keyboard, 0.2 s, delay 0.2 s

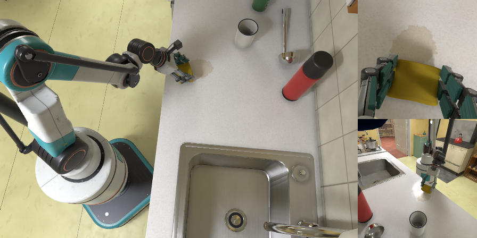R 23 977 538, 59 79 15, 25 0 -97, 72. Camera 1897, 0 95 32, 100 0 0

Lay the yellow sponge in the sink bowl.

> d22 r14 s28 e4 j1 x1
